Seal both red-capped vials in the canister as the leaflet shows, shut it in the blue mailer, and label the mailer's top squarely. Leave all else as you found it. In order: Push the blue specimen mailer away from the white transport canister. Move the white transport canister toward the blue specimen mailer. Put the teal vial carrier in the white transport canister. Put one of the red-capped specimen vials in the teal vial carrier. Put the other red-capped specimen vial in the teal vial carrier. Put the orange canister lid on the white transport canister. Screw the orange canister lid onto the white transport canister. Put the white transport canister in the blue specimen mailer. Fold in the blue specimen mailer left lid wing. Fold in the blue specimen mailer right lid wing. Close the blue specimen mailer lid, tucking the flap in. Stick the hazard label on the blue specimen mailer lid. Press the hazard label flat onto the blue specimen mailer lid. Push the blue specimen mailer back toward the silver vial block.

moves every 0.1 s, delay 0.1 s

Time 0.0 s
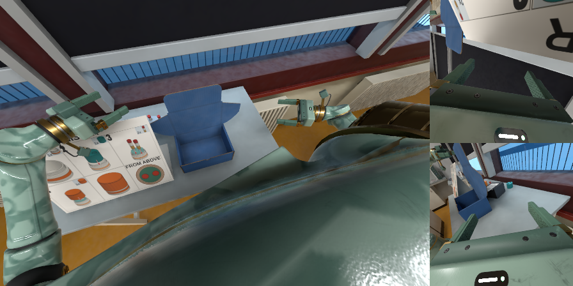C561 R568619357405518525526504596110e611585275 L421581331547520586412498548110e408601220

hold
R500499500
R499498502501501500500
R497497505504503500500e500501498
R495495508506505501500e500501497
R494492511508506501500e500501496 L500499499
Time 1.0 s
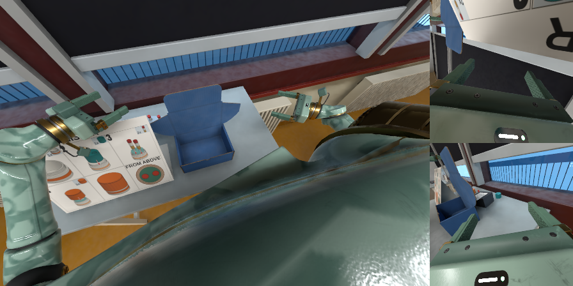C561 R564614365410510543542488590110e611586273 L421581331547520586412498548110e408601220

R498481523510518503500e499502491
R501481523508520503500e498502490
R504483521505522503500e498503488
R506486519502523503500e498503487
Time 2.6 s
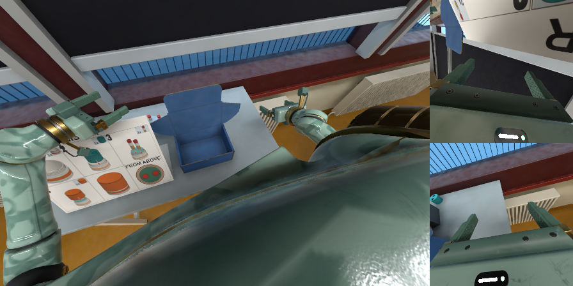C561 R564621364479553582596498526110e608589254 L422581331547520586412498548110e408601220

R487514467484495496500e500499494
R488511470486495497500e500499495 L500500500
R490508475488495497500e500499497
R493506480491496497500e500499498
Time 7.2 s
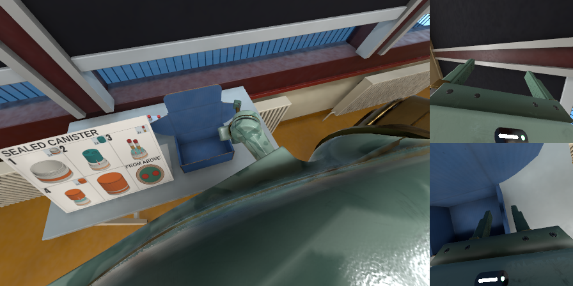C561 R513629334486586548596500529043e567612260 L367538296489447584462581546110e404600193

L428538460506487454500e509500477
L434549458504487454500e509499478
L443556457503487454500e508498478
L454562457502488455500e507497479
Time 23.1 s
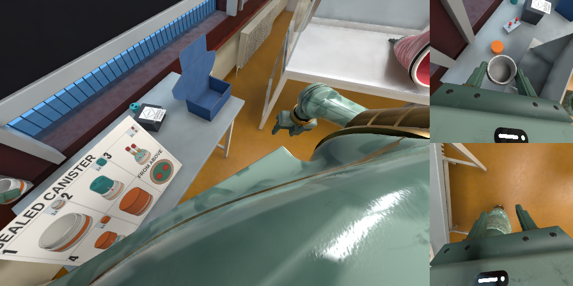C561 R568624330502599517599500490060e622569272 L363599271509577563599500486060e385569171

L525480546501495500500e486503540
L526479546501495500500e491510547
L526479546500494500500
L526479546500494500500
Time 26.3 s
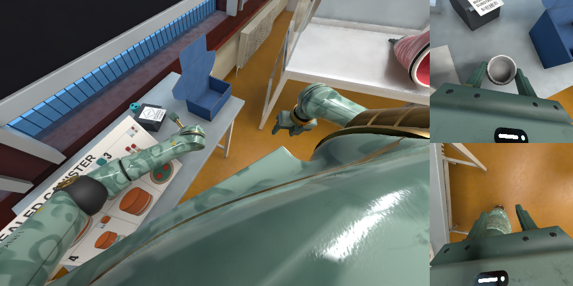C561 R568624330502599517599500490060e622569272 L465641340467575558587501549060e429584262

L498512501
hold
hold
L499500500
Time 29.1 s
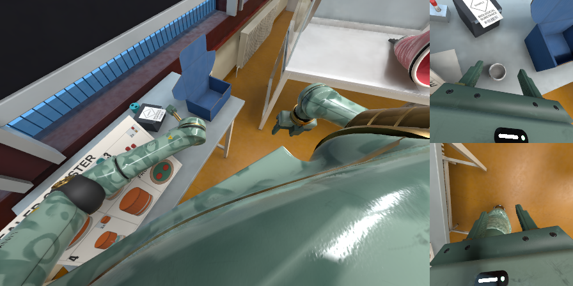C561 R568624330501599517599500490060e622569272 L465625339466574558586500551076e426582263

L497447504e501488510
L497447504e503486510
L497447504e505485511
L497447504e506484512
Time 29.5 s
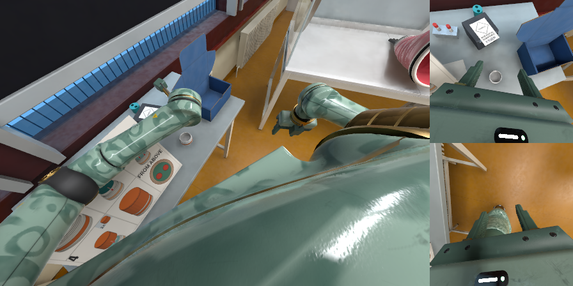C561 R568624330502599517599500490060e622569272 L464602340466574558586500551076e425577266

L497447503500499501500e508484512
L497450503e509483512
L498469502
L499489501
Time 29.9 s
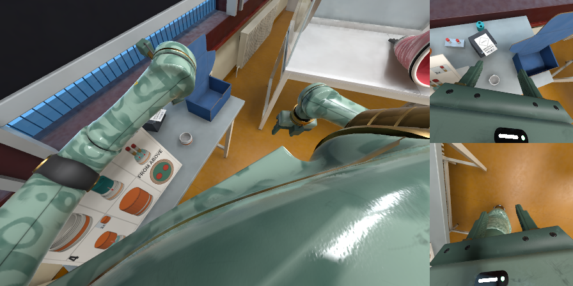C561 R568624330502599517599500490060e622569272 L462580342466574557586500551076e428570271

hold
hold
hold
B500499504
B501498512
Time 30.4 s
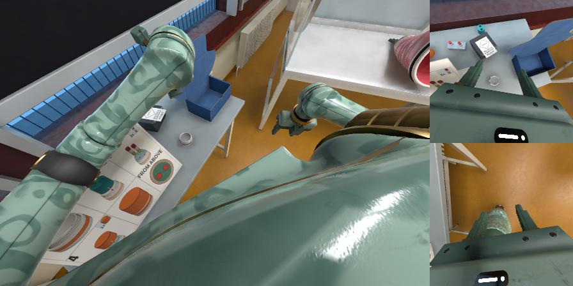C561 R568624330502599517599500490060e622569272 L462578342465574557586500552076e429569272

B501497521
B502496530
B502495538
B502494546
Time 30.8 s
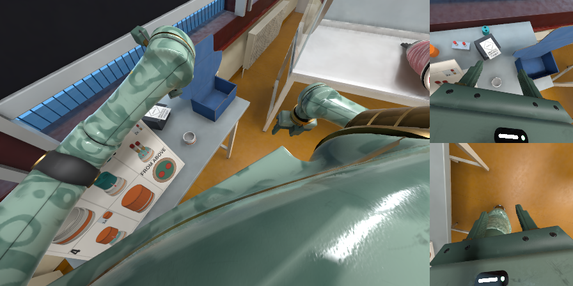C561 R568624330501599517599500490060e622569272 L462578342465574557586500552076e429569272

B503493554
B504492560
B504491566
B504490571
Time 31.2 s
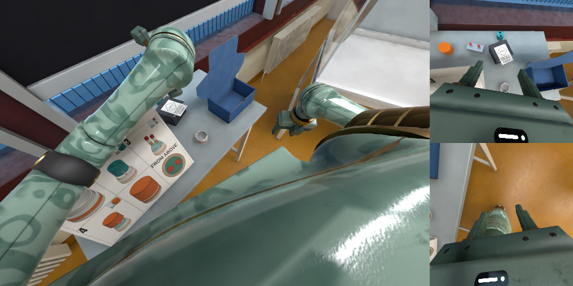C561 R568624330501599517599500490060e622569272 L462578342465574557586500552076e429569272

B505489576
B505489579
B505489582
B505489583
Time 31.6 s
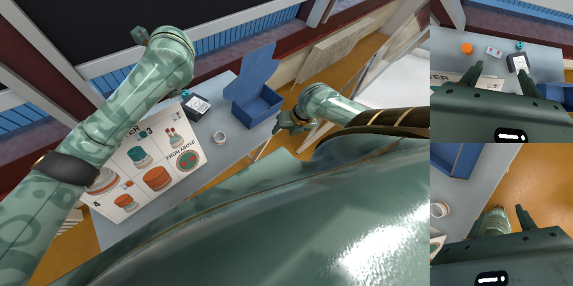C561 R568624330501599517599500490060e622569272 L462578342465574557586500552076e429569272

B505489584
B505489583
B505488582
B505489579
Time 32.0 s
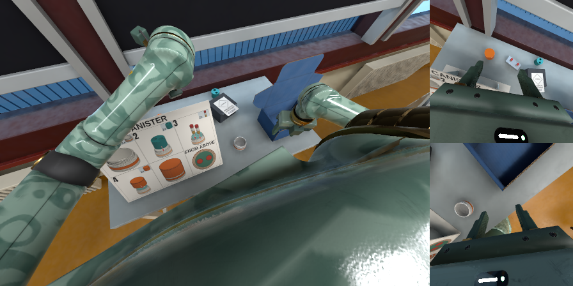C561 R568624330502599517599500490060e622569272 L462578342465574557586500552076e429569272

B505490576
B505490572
B504490567
B503492561
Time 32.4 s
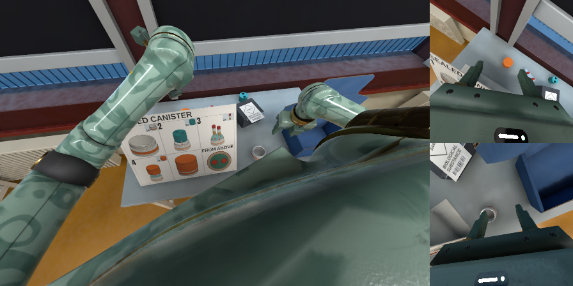C561 R568624330502599517599500490060e622569272 L462578342465574557586500552076e429569272

B503493554
B503493546
B502494539
B502496531
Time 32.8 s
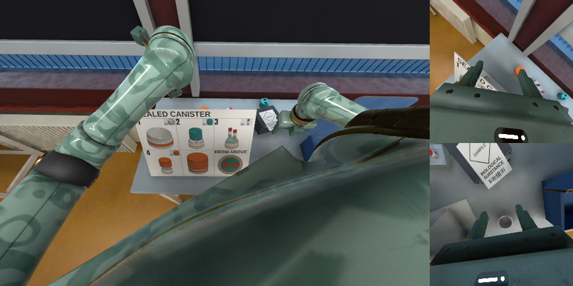C561 R568623330502599517599500490060e622569272 L462578342465574557586500552076e429569272

B502497522
B501498513
hold
hold
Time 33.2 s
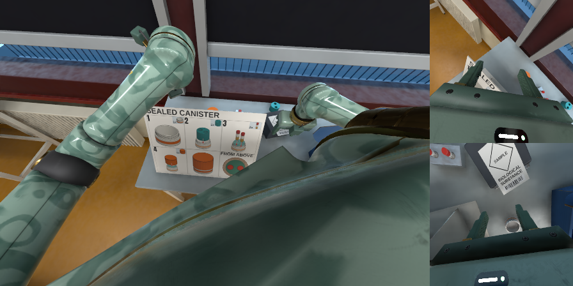C561 R568624330502599517599500490060e622569272 L462578342465574557586500552076e429569272

R507501520502504499504 B500500500
R514503542505508499507
R517504552506509499500
R517504552506509498504e493504525
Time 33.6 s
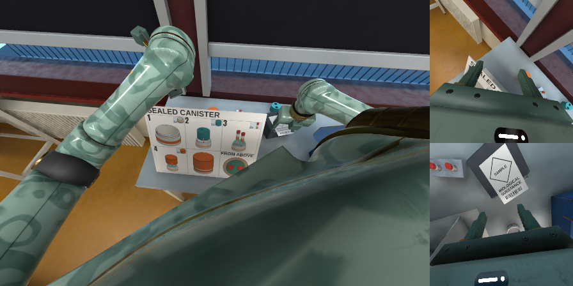C561 R571624338504598520599500484067e621569277 L462578342465574557586500552076e429569272

R517504551506509498500
R517503551507509498503
R517503551507509498500
R516505550507509499500e487504525
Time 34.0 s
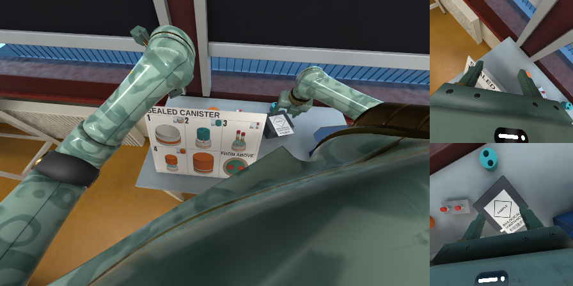C561 R578626360509596527596499471074e618570288 L462577342465574557586500552076e429569272

R514512543506508499500e484511520
R511519534504506499500e483515516
R507525524503504499500e483518510
R504526516503502499503
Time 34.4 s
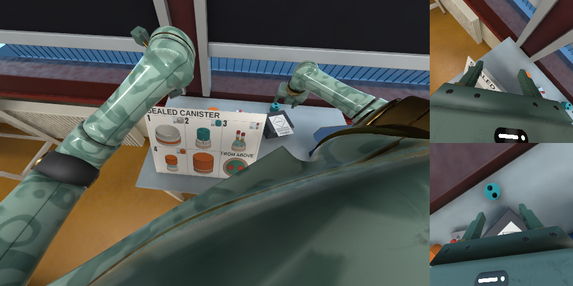C561 R585631379515594532592499460074e612573298 L462578342465574557586500552076e429569272

R502517508
hold
R499501499
hold
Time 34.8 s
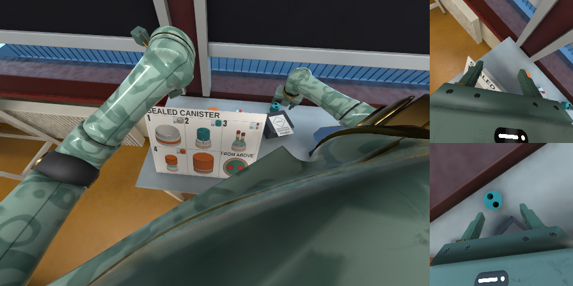C561 R586638383516593534591500458077e608578299 L462578342465574557586500552076e429569272

hold
hold
R499509512
R498518523
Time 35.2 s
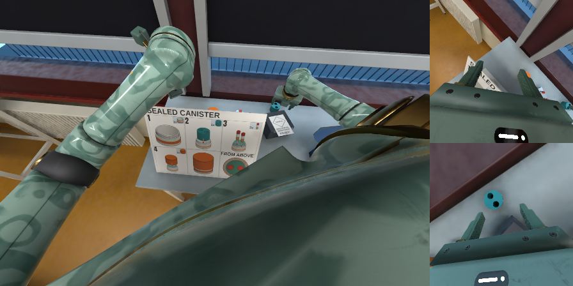C561 R586639384516592534591500458077e607578299 L462578342465574557586500552076e429569272

R497522525
R498520518
R500512509
R500505503
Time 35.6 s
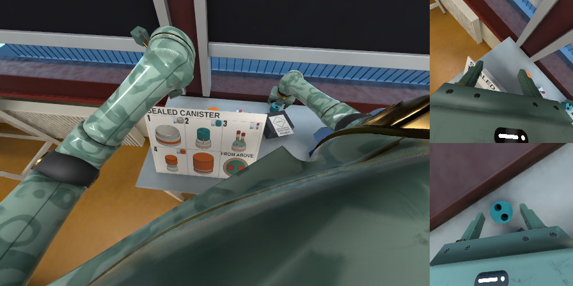C561 R585648393516593534591500458077e598583305 L462578342465574557586500552076e429569272

R500501500
hold
hold
R500499500500500500460
R500499500500500500460
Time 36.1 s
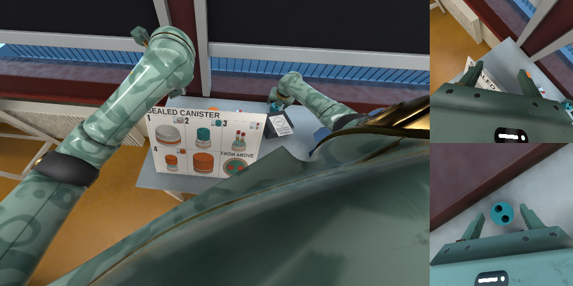C561 R585649393516592534591500458077e597584306 L462578342465574557586500552076e429569272

R500499499500500500460
R500500499500500501460
R500499500500500500490 L497500502
R500495500500500500490 L485500513498498496500
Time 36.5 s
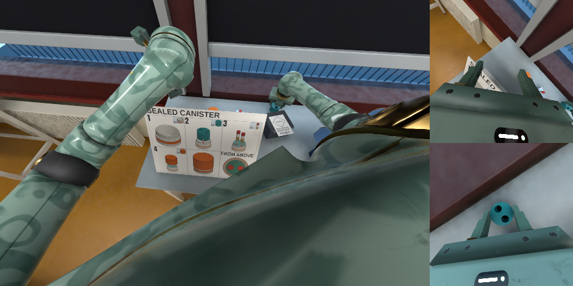C561 R585648393516593534591500458048e597583306 L462578342465574557586500552076e429569272

R499490499500500500490 L471500523496496493503
R496484493 L459500513495494492500
R492480485 L453500494495494492500
R487475482e512495492 L454500477495494491500
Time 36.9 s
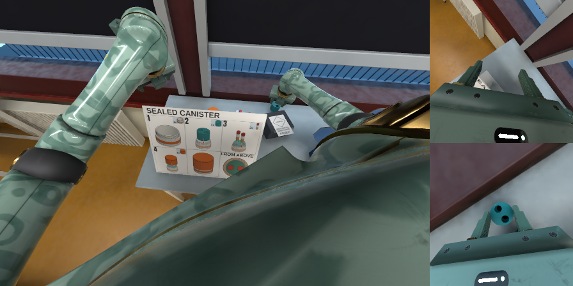C561 R584644391516593534591500458048e599582305 L449578347469581550582496557079e424565272

R482473484 L456501469494494492503e459500480
R482474489 L458502467494494492500e450487477
R483474492 L458502466493494492500e448481474
R484471490 L459501465493493492500
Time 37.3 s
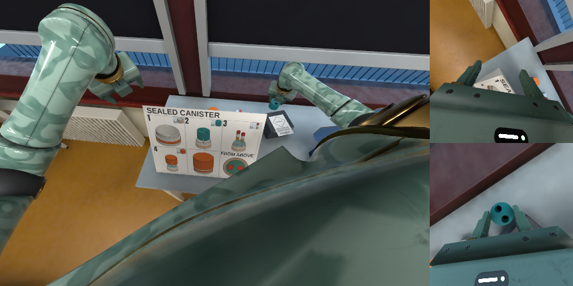C561 R577633385516592535591500458048e604580303 L431579335475587542576491564082e407565264

R485469484500501501500 L459501465493493493504
R490474471499506506500 L459500465493493493500
R496482457499511510500e523487476 L459500465493493493500e470491467
R498485450498513512500e523493466 L459500465493493493500e474493467
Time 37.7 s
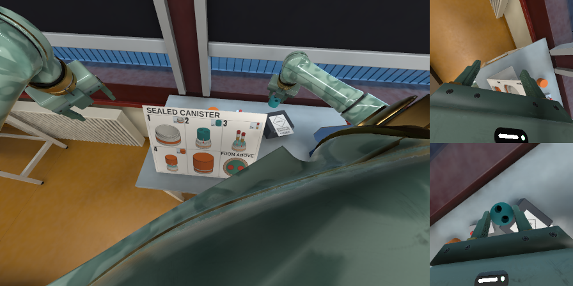C561 R572621376513593534588505453048e609574302 L413579321481593531568489572086e390560251

R499486449498514513500e518500462 L459501465492493493503e476492466
R499486450497514512500e513504460 L459502465492493494500e479491466
R499487450496514512500 L460503465492493494500e482492466
R501487449496514512500 L465510463492493494500e485497464
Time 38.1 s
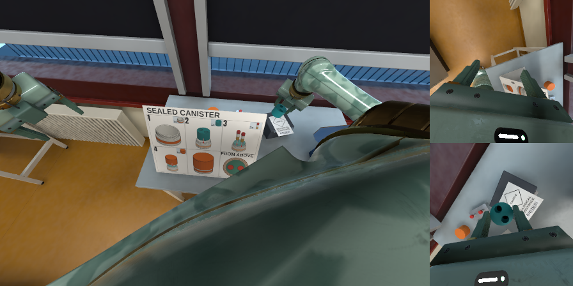C561 R571616355501595531575519437048e616574285 L396580306488597520560491580089e379558236

R505487449496515511500 L473519461493492494500e488503463
R514488453495515511500 L486529463493492495500e493509466
R522492456495514511500 L498537466492493495500e497513470
R526503459495514511500 L508542469492493495500e501516476
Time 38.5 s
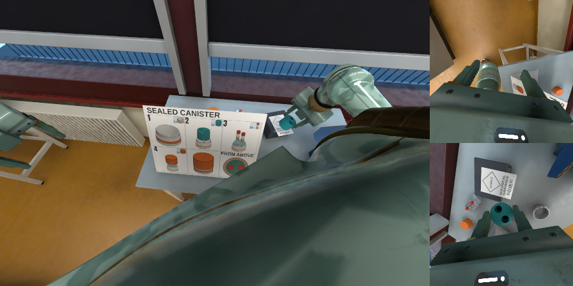C561 R574610335490596526556527422048e618577265 L387589291495599509550495586089e374559221

R525514460494514511500 L513540473492494495500e503517481
R517524460494514511500 L509525484495496497500
R508530460493515511500 L503509495
R503533460493514510500e464511454
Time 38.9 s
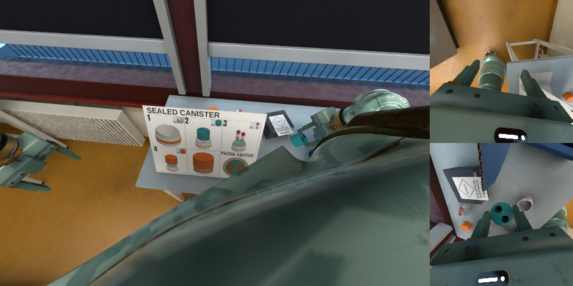C561 R582617318479595522535528411048e610580239 L390603282500600500543500590089e375565213

R500534460493513510500e461510458
R499534460492514510500e462507463
R499531462491516510500
R500519476488529509500
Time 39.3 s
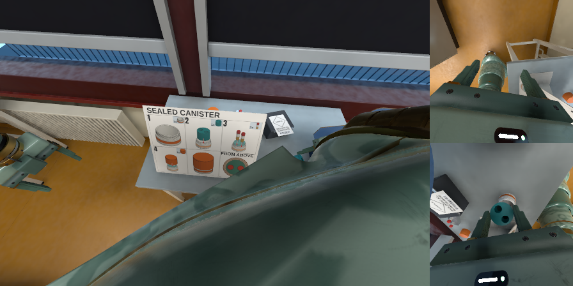C561 R582632301468593517511521403048e594584221 L390603282500600500543500590089e375565213

R500507492484543509500e497496494
R500501500482549509500e504496500
R500499501481550509500
R501499500481551508500e506496500
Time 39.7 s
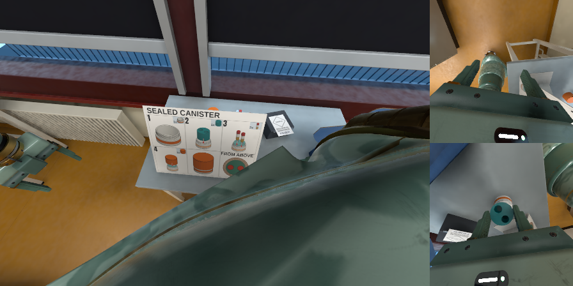C561 R582635297466593516450496413048e590583216 L390603282500600500543500590089e375565213

R501499499482551508500e500500500
R500500500482551509500e493507500
R499500500482551509500e495505501
R500500500481551509500e501499500
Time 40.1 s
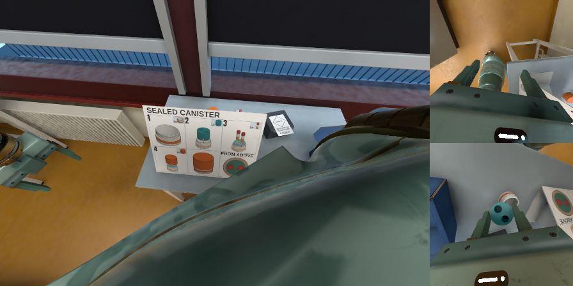C561 R582635297466593516408470475048e591583216 L390603282500600500543500590089e375565213

R500499500481551509500
R500499500482551509500e505495500
R500500500482551509500e500500499
R500500500482551509500e492507500
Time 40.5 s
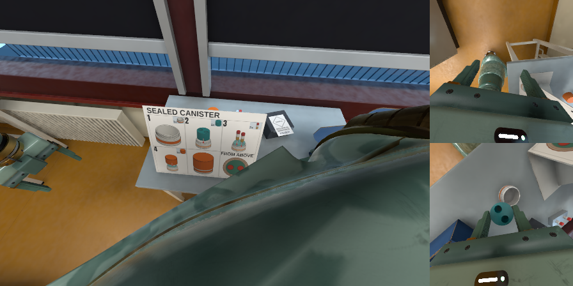C561 R582635297466593515423463552048e592582216 L390603282500600500543500590089e375565213

R500500500482551508500e494505501
R500500500481551508500e500500500
R500499500481551509500
R500499500482551509500e505495499
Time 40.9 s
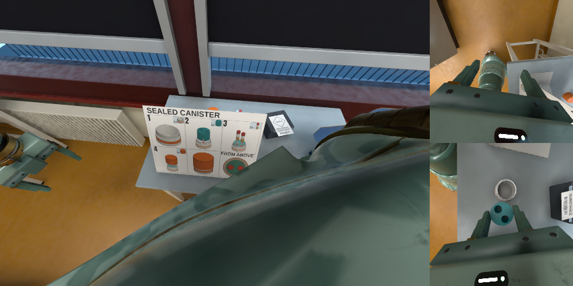C561 R582635297466593515487479597048e591583216 L390603282500600500543500590089e375565213

R501500500483548508500
R500500500490530505500
R500499500497511502500
hold
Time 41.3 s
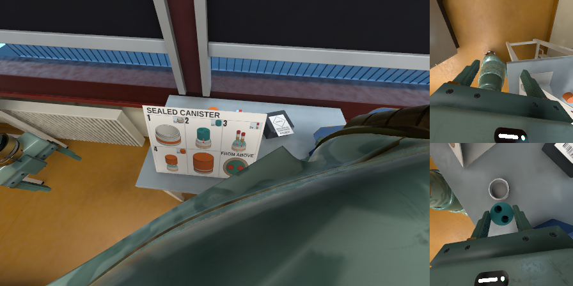C561 R582635297466593516541499591048e593581216 L390603282500600500543500590089e375565213

hold
R482504508499500500500e495512507
R466508515e491521514
R465509516e491521514
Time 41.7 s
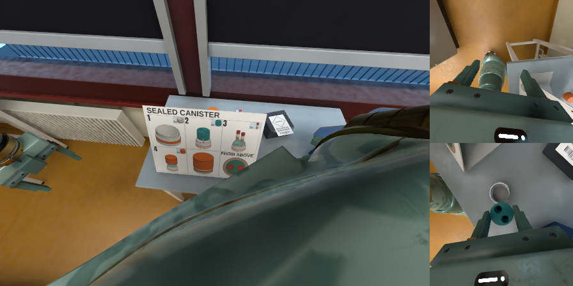C561 R577636299466593516541500591048e592583217 L390603282500600500543500590089e375565213

R474507511
R486506506
R496506501
R500508500
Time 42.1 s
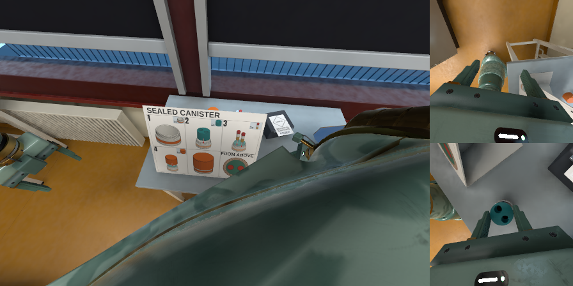C561 R568639303466593515541500591048e589589222 L390603282500600500543500590089e375565213

R500509500
R500512499
R500514499
R500515499
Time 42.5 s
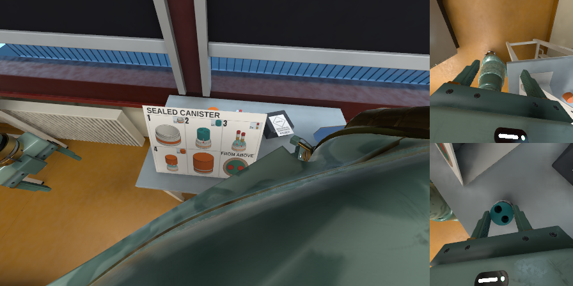C561 R568644303466593515541500591048e587591222 L390603282500600500543500590089e375565213

R500513500
R500508500
hold
R501503499
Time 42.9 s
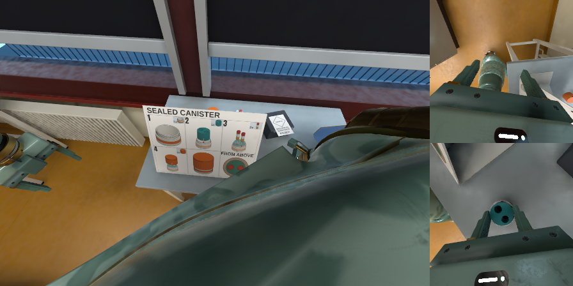C561 R568648303466593516541500591048e584592222 L390603282500600500543500590089e375565213

hold
R501503499499500500510
R501503499499500500508
hold
hold
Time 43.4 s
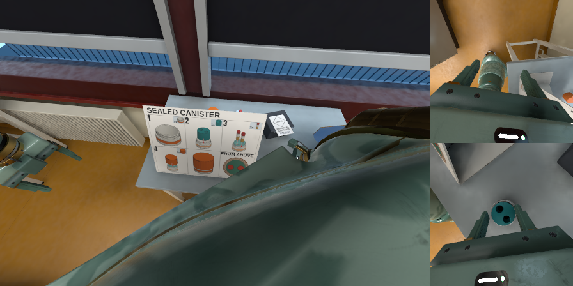C561 R568648303465592516541500591056e584592222 L390603282500600500543500590089e375565213

R501502500
R502498499
R503492499e502498499
R504485499e506495498
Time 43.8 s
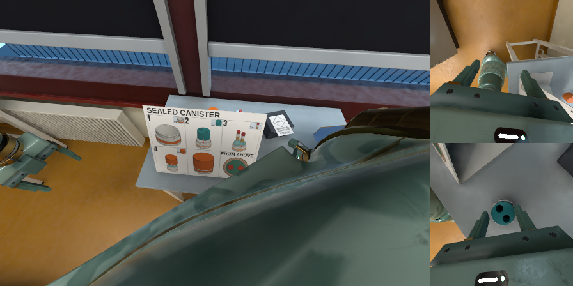C561 R569647303466593515541500591056e584592222 L390603282500600500543500590089e375565213

R503480499500499500490
R494480506501493501500
R483482516501487502488
R477483526501483504500
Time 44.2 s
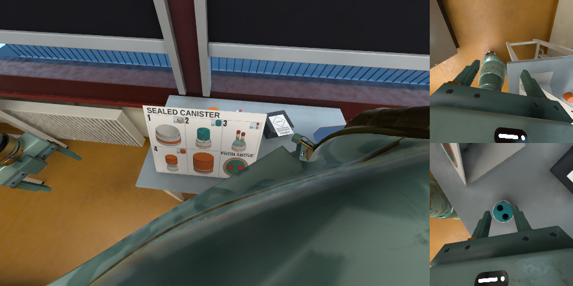C561 R567640305464592514535500594037e589590223 L390603282500600500543500590089e375565213

R476482534501484505497e529507552
R478483541501487507500e523509558
R481485546501491508500e516508559
R484489549501494507500e509507556
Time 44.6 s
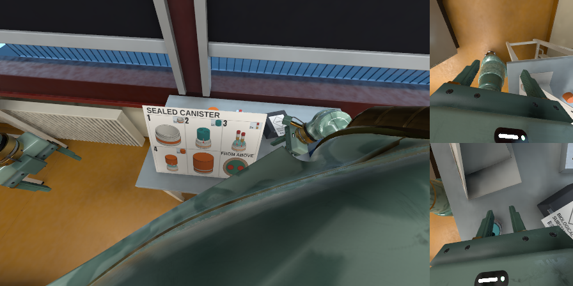C561 R558632319455589506514500599034e601592243 L390603282500600500543500590089e375565213

R487492550501497507500e502506553
R488495550501498505500e497505550
R489499549501499503500e493504548
R490504547501500500500e489503545
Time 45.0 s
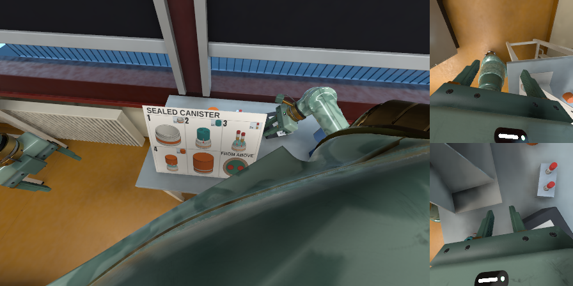C561 R552630340448585504509501600034e603595267 L390603282500600500543500590089e375565213

R491507546501501498500e485503543
R492511545500501496500e482502542
R493514544500501494500e479501540
R493515543500502493500e476500538
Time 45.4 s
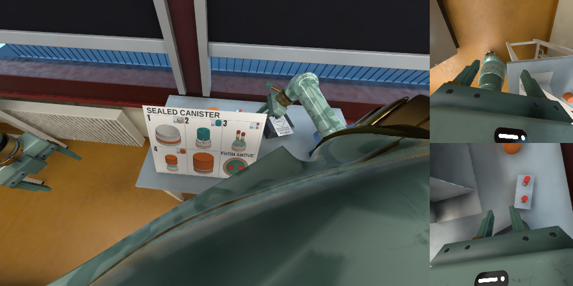C561 R549633360451587504510501600034e597595286 L390603282500600500543500590089e375565213

R494514539500502494500
R496510524501501496500
R498504509
hold
